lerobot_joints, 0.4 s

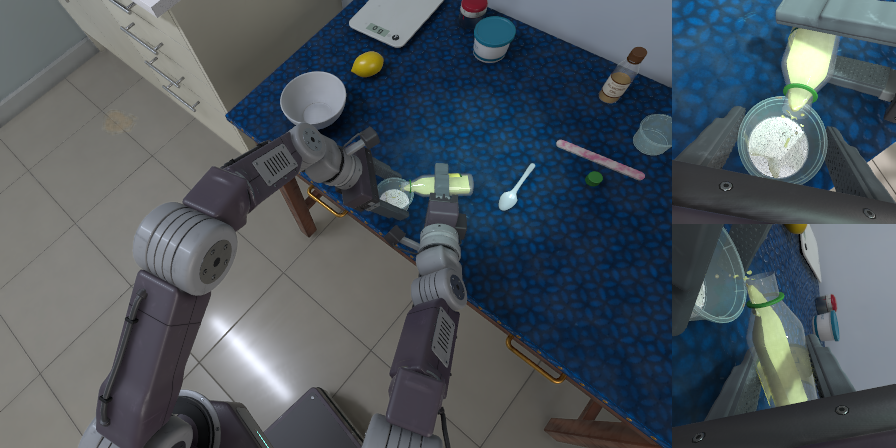R joints -30 75 44 136 16 -49, 701 233 59, 72 62 -31, 26 18 95, 42. L joints 22 51 72 47 45 92, 629 276 34, 50 -35 -79, -57 -82 1, 76. Torso joints 479. Camera 347 2 774, 18 38 -91, 75 -65 -12
{"right_j1.pos": -29.6, "right_j2.pos": 75.2, "right_j3.pos": 44.4, "right_j4.pos": 136.1, "right_j5.pos": 15.6, "right_j6.pos": -48.8, "right_grip.pos": 38, "left_j1.pos": 22.4, "left_j2.pos": 50.8, "left_j3.pos": 72.2, "left_j4.pos": 46.9, "left_j5.pos": 45.1, "left_j6.pos": 92.0, "left_grip.pos": 69, "t1.pos": 478.8}

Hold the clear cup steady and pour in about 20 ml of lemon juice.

{"right_j1.pos": -29.6, "right_j2.pos": 75.5, "right_j3.pos": 43.4, "right_j4.pos": 133.9, "right_j5.pos": 15.1, "right_j6.pos": -48.7, "right_grip.pos": 36, "left_j1.pos": 22.4, "left_j2.pos": 50.8, "left_j3.pos": 72.1, "left_j4.pos": 47.0, "left_j5.pos": 45.1, "left_j6.pos": 92.0, "left_grip.pos": 68, "t1.pos": 478.8}
